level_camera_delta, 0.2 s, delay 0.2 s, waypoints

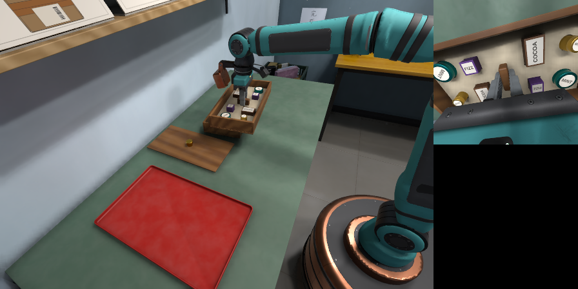R 76 455 773, 0 100 0, -37 0 -93, 16. Base. Camera 584, -5 66 75, 100 7 0

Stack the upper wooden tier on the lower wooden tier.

R467498554500500500484 B500500500
